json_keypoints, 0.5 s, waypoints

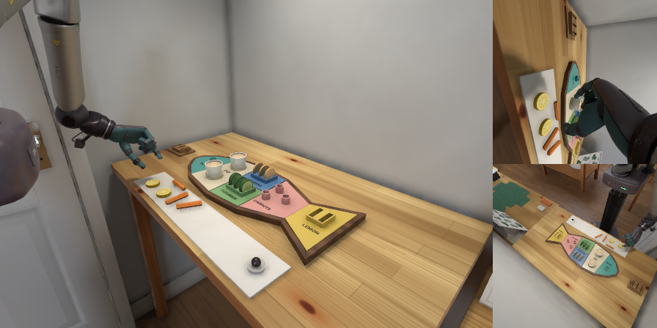R 416 292 95, 32 -62 -72, 88 47 0, 40, tips 15 9 125, 15 84 126, 6 44 74, -10 40 66, -21 39 60. Base. Camera 165 -492 413, 57 71 -40, 77 -64 -2
{"arm": {"points": [376.9, 366.2, 181.0, 389.3, 278.3, 94.9, 442.4, 306.4, 94.8], "thumb": [15.4, 8.9, 124.6], "index": [15.1, 84.0, 125.5], "middle": [6.3, 43.7, 74.1], "ring": [-10.3, 40.0, 65.6], "little": [-21.5, 39.4, 59.9]}, "base": [0.0, 0.0, 0.000]}

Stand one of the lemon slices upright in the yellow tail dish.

{"arm": {"points": [362.2, 384.1, 136.9, 380.1, 291.9, 56.4, 432.3, 321.8, 56.2], "thumb": [15.4, 8.2, 124.6], "index": [15.2, 84.5, 125.5], "middle": [6.3, 44.0, 74.1], "ring": [-10.4, 40.2, 65.7], "little": [-21.0, 39.5, 59.4]}}
